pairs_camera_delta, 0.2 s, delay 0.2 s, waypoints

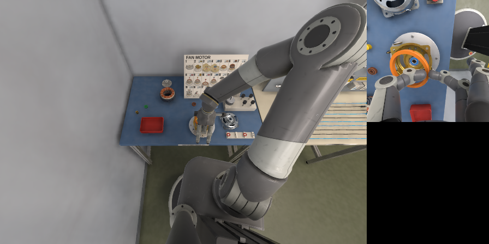R 121 24 870, 0 47 88, -8 88 -47, 3, tips 0 -15 157, 30 100 174, 0 11 160, -30 101 174. Base. Camera 873, 0 -47 -88

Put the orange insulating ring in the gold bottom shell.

position x=+2 y=+11 z=+17 rotation rx=+0.1 ry=+0.1 rz=-0.1 grip=-3 thumb thumb_x=+0 thumb_y=+2 thumb_z=-1 index index_x=+0 index_y=+0 index_z=+0 middle middle_x=+0 middle_y=-3 middle_z=-2 ring ring_x=+0 ring_y=+0 ring_z=+0 | base forward=+0 left=+0 turn_left=+0.0
